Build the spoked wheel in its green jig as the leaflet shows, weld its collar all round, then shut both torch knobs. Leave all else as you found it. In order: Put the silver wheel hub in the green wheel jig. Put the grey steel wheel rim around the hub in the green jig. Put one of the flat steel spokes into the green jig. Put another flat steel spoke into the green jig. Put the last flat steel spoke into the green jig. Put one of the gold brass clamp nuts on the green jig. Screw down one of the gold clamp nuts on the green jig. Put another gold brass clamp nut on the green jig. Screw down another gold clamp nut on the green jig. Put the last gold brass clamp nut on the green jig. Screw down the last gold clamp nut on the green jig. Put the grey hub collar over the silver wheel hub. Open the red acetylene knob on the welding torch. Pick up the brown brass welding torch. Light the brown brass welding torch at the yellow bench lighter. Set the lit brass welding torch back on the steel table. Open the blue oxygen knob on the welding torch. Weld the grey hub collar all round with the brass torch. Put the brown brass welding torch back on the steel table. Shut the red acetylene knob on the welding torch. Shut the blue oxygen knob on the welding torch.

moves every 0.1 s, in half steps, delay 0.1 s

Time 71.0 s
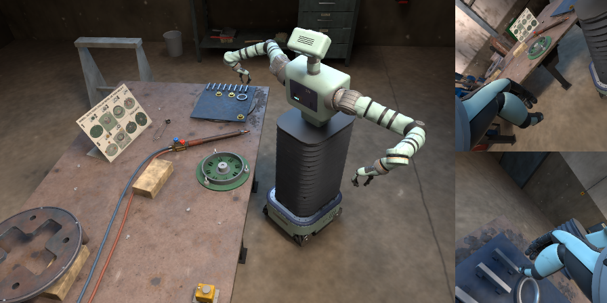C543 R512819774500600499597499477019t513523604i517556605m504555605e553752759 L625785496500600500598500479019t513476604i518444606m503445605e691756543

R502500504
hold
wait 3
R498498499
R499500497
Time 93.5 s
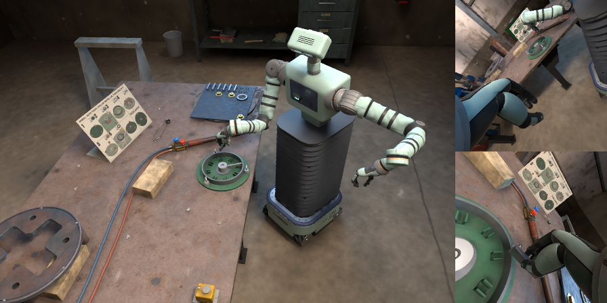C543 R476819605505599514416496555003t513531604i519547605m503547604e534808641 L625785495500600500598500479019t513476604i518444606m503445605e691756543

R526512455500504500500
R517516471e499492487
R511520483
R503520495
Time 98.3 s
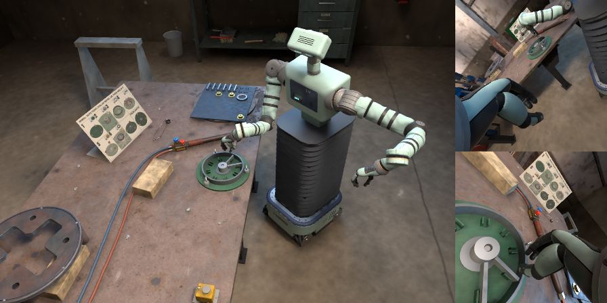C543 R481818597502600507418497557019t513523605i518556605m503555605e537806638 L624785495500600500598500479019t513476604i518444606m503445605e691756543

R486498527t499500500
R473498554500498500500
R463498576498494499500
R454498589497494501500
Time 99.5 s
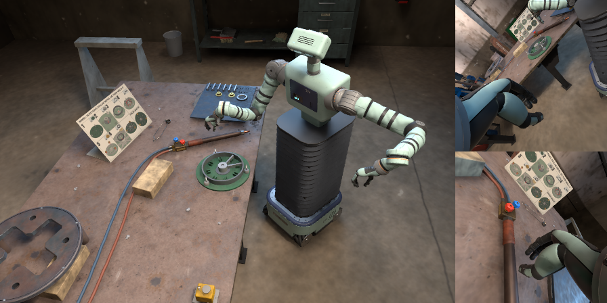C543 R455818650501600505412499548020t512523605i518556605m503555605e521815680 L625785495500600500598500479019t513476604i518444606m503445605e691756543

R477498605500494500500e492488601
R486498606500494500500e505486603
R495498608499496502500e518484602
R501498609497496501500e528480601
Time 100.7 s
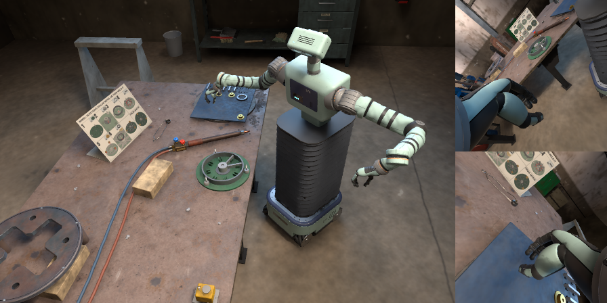C543 R455818722501600503406500535020t512523605i518556605m503555605e543798737 L625785495500600500598500479019t513476604i518444606m503445605e691756543

R536498600499494502500
R546498599500496500500
R555498593500496500500
R561500588500494500500
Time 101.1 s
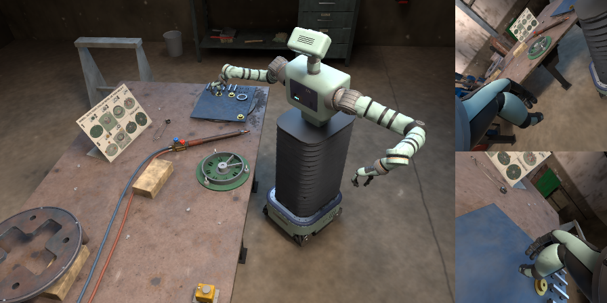C543 R465818743500600501405500531020t512523605i518556605m503555605e558793744 L625785495500600500598500479019t513476604i518444606m503445605e691756543

R562500586500494500500e569482508
R564498584500494500500e564482505
R564498584498496499500e560480504
R561500580498496499500e549482502
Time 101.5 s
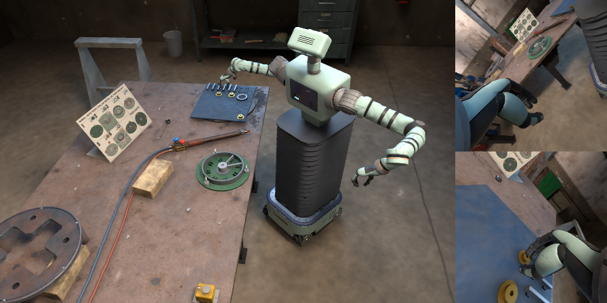C543 R479818762500600501404500527020t512523605i518556605m503555605e573788745 L625785495500600500598500479019t513476604i518444606m503445605e691756543

R552500569500496500500
R541500557500496500500
R533500544
R527500535500498500500
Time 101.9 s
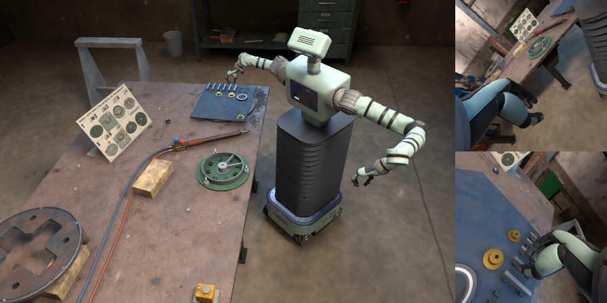C543 R489819775500600500403500524020t512523605i518556605m503555605e579785745 L625785496500600500598500479019t513476604i518444606m503445605e691756543

R521504526
R514506519
hold
R501500503
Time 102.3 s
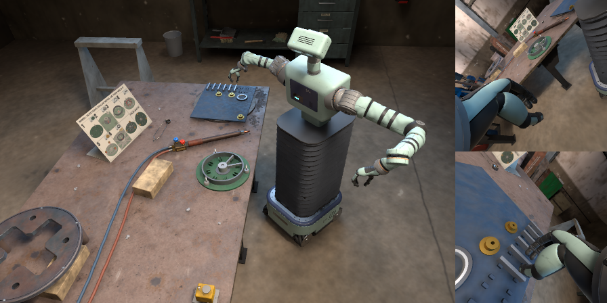C543 R493820779500600500403500523020t512523605i518556605m503555605e581784745 L625785496500600500598500479019t513476604i518444606m503445605e691756543

hold
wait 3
R498498499
R497498498
hold
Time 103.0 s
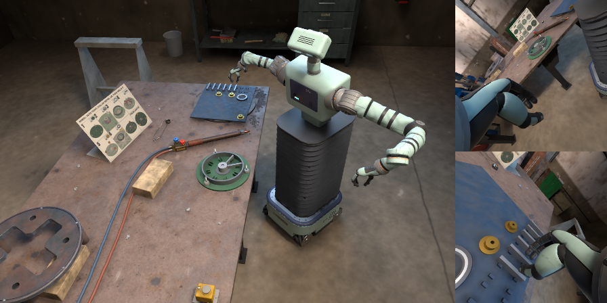C543 R493820779500600500403500523020t512523605i518556605m503555605e581784745 L625785495500600500598500479019t513476604i518444606m503445605e691756543

hold
hold
R500522500500498500500
R500546500e492528483
R500550500498498499500e491530482
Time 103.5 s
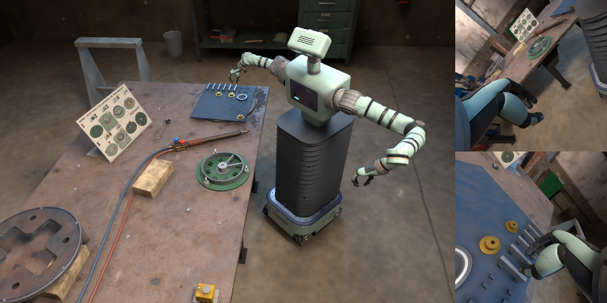C543 R493823779499600500403499522020t512523605i518556605m503555605e580787743 L625785495500600500598500479019t513476604i518444606m503445605e691756543

R500544500t500503500i500498500m500498500e491524484
R500534500t500505500i500496500m500496500
R500526500t500505500m500496500
Rt500505500i500496500m500496500
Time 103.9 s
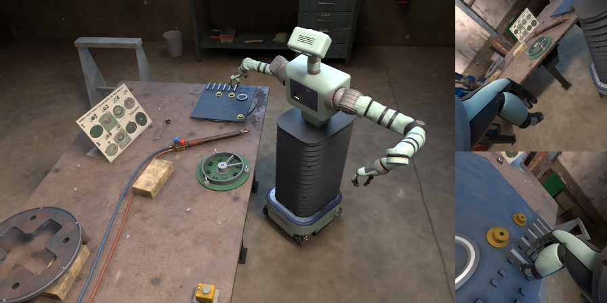C543 R493833779500600499402500522014t512526605i517553605m503553605e579792741 L625785495500600500598500479019t513476604i518444606m503445605e691755543

Rt500505500i500496500m500496500
R500498500i500496500m500496500
R500500500t500501499i501500500m500501500
Rt501506498i500497499m500500499
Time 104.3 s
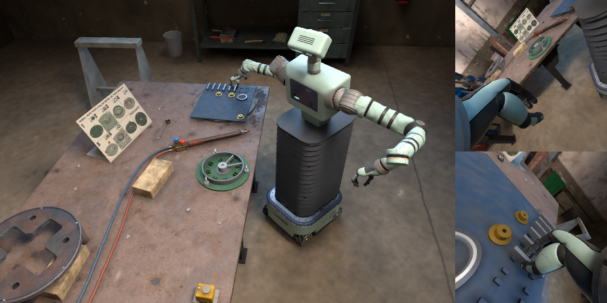C543 R493834779500600499402500522006t512530605i518549605m503549605e579792740 L625785495500600500598500479019t513476604i518444606m503445605e691755543

R499498502t501512495i500494497m500498498
Rt502518493i499490496m500495498
R498496499t503522489i499487494m500493497
R498484499t503524488i499485493m500493497
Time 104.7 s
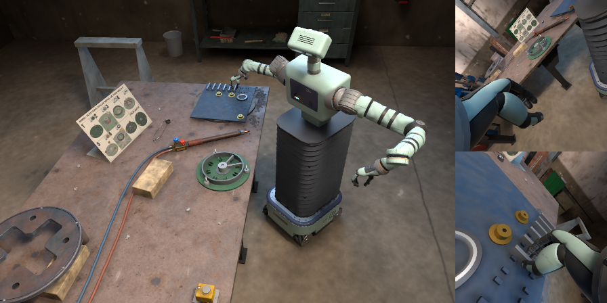C543 R493834779500600499402500522003t513533604i518548604m503549604e579792740 L625785495500600500598500479019t513476604i518444606m503445605e691755543

R497468501
R499460502m501492497
R502458501t503522489
R500462500t503521490
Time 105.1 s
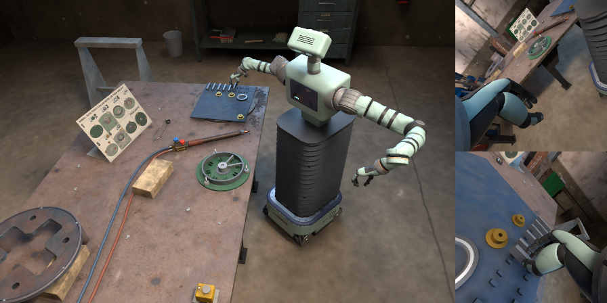C543 R493828779500600499402500522002t513534603i519548604m503549605e580788743 L625785496500600500598500479019t513476604i518444606m503445605e691755543

R500470500t502519491i498487494m500492496
R498482499t502518492i498488495
Rm500493496
Rt502517493m501494497
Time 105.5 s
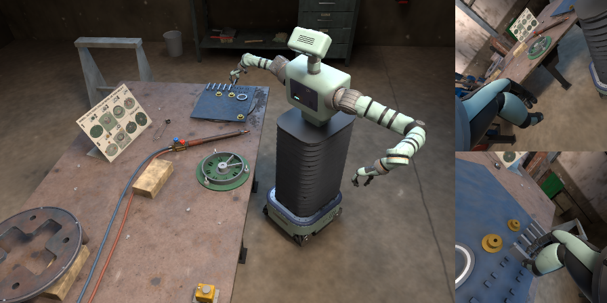C543 R493823779500600499402500522003t513533603i519548604m503549605e581785744 L625785495500600500598500479019t513476604i518444606m503445605e691755543

Ri498489495
R497496498t502517493
R488484482i498490496e494502501
R474474463502498501500
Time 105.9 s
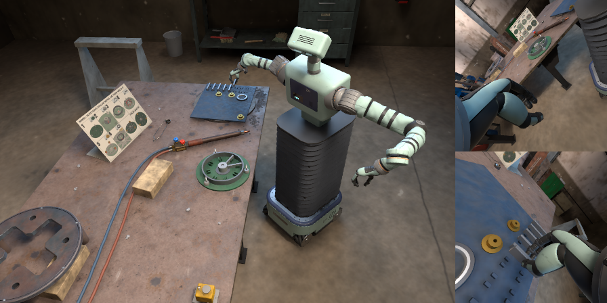C543 R492822778500600499402500522003t513533604i518548604m504549604e580786744 L625785496500600500598500479019t513476604i518444606m503445605e691755543

R456478441502496501500
R442488422503494499500i500488495
R436494413502494501500e457518500
R436496413502494501500e450524495
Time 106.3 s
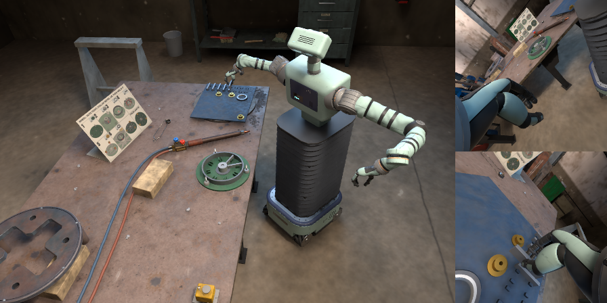C543 R482819764500600501402499518003t513533604i517548605m504549604e574787745 L625785495500600500598500479019t513476604i518444606m503445605e691755543

R434496412503492502500e443522495
R437496411503492502500
R441496409502494501500
R442496407502494501500t502516493i499489496
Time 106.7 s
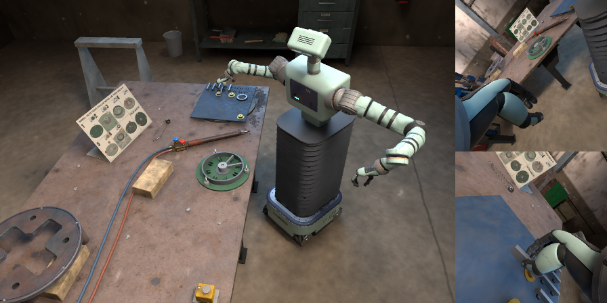C543 R467819744499600504401498513003t513533604i518548604m504549604e560792744 L625785495500600500598500479019t513476604i518444606m503445605e691756543

R449496405502494501500e436522481
R458498401502494501500
R469498397502492501500
R477496395502492501500
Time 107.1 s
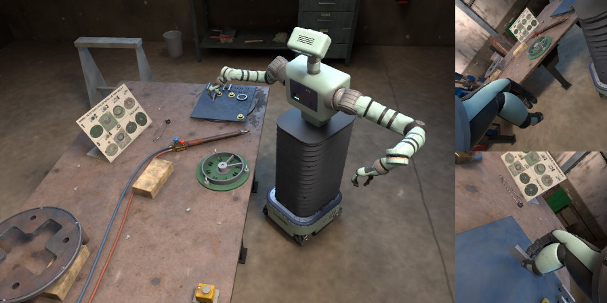C543 R456819722498600506400498509003t513533604i518548605m504549604e546796740 L624785495500600500598499479019t513476604i518444606m503445605e691755543

R483496394502494501500i499490495
R487496392502494501500t502515494
R488496393502492501500i499490496e446526451
R488496393502492501500t502516493
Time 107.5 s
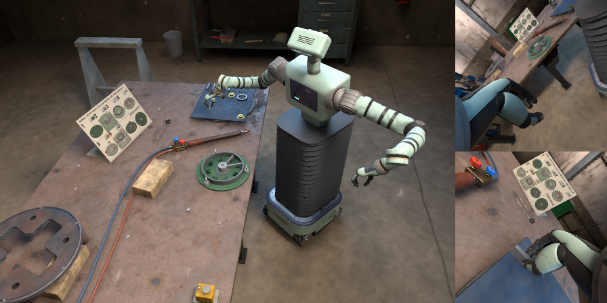C543 R452819695497600508400496503003t513533604i517548604m504549604e534801731 L625785495500600500598499479019t513476604i518444606m503445605e691755543

R488496393502494501500t502518492i500488495
R488496393502494501500i500487495m500492497
R493496393502492501500
R497496394502492501500i499488495
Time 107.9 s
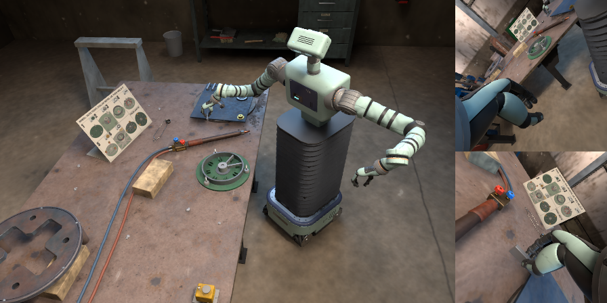C543 R449819674496599510400496499003t513533604i518548605m504549605e522806716 L624785495501600500598499479019t513476604i518444606m503445605e691755543

R507496394502494501500
R516496395502494501500t502517493i499489495m500493496
R525496396502492501500t502516494i499490496
R534496397502492501500t502515494
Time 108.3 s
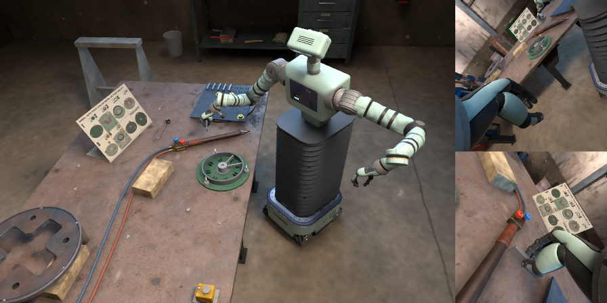C543 R451819650494599512400495494003t513533604i518548605m504548605e516810698 L624785495501600500598499479019t513476604i518444606m503445605e691755543

R537496399502494501500i499491496m500494497e495512419
R539498401500494500500e498506421
R540498402501492498500i499492497e502504419
R542498403503492499500e504500420
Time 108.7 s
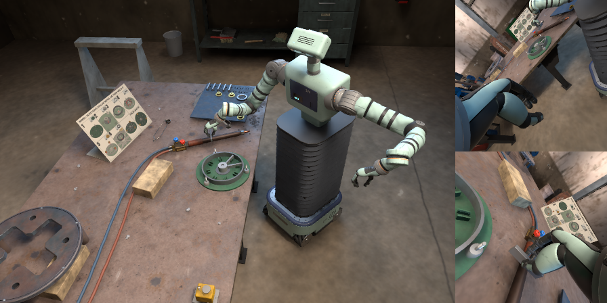C543 R459819626493599513401495489003t513532604i518548604m504548604e515812679 L625785495500600500598499479019t513476604i518444606m503445605e691756543

R539500408502494501500i499491497e505496426
R533500419502496501500e505492436
R528506434500496500500
R521512451500496500500
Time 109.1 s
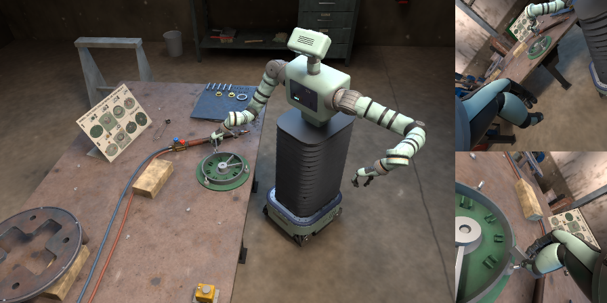C543 R467820606492598516401495484003t513532604i518548605m504548604e517811665 L625785495500600500598500479019t513476604i518444606m503445605e691756543

R514518469500496500500
R508522484
R504520493t501514494
R502516501
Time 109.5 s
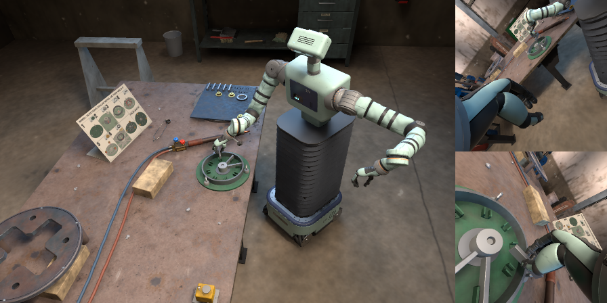C543 R470824600492598516402495483003t513532604i518548605m504548604e517810663 L625785495500600500598500479019t513476604i518444606m503445605e691756543

R501508503
hold
hold
Rt501516494i499491496
hold
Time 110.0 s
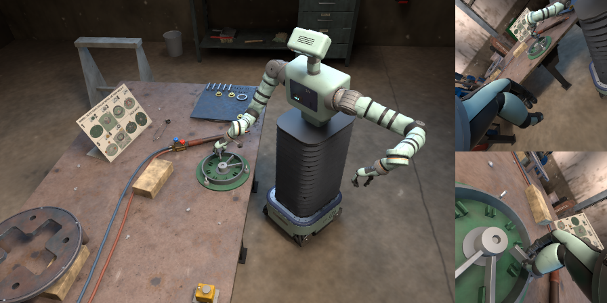C543 R470826599492598516402495482003t513532604i518548605m504548604e517810664 L625785495500600500598500479019t513476604i518444606m503445605e691756543

R501496506
hold
hold
hold
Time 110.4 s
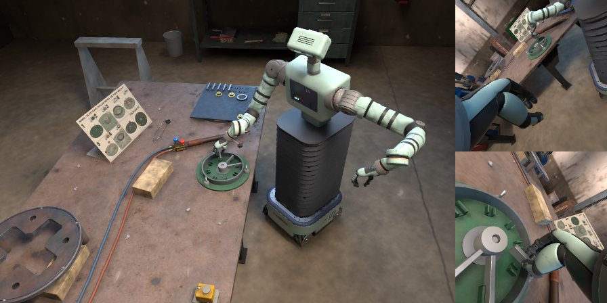C543 R470826600492598516402495482003t513532604i518548605m504548604e517811664 L625785495500600500598500479019t513476604i518444606m503445605e691756543

R500498500503496499500
R500502500506494499500
R499510502
R499514502
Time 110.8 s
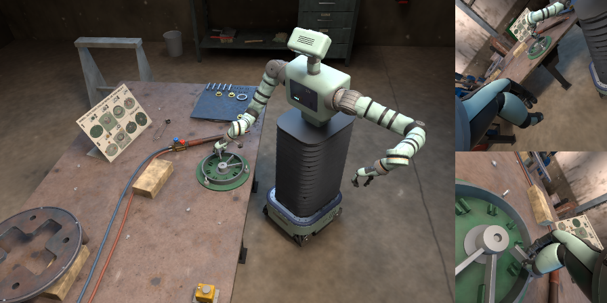C543 R470828600492598518402496480003t513532604i518548605m504548604e516810664 L625785495500600500598500479019t513476604i518444606m503445605e691756543

R501510498
R503504495498500499500
R503502499488500497500e493500514
R501504506479500495500
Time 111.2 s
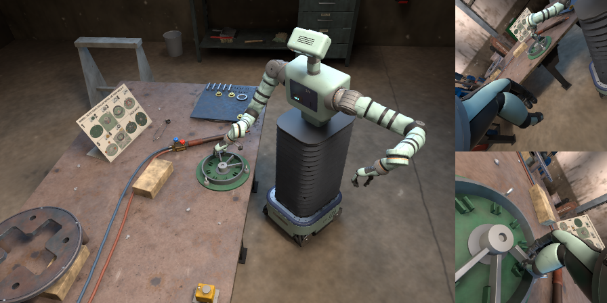C543 R470830599493599514402496480003t513532604i518548605m504548604e516810666 L625785495500600500598500479019t513476604i518444606m503445605e691756543

R499506509479498495500t501515494
R499508509485500497500
R500514507491500499500
R501516503
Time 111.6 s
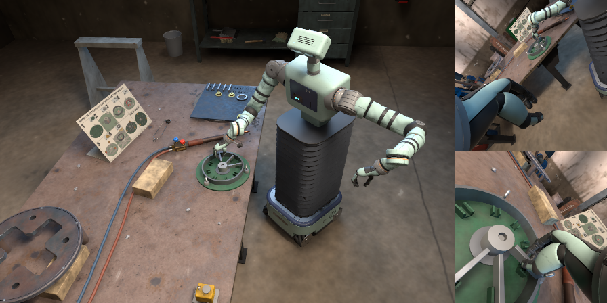C543 R470833599495600503402496480003t513532604i518548605m504548604e516811672 L625785495500600500598500479019t513476604i518444606m503445605e691756543

R501516503
R499514504
R499508504
hold
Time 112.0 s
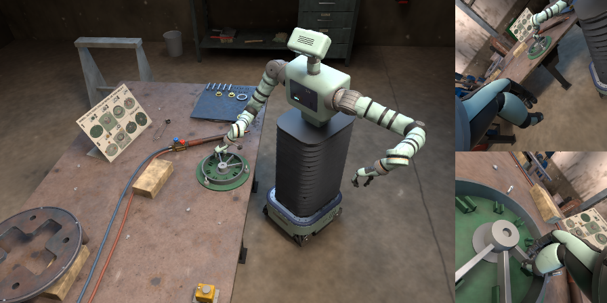C543 R470837600495600503402496480003t513532604i518548605m504548604e516811673 L625785495500600500598500479019t513476604i518444606m503445605e691756543

hold
hold
Rt501508498i499496499m500497499
Rt500501500i500499500m500500501
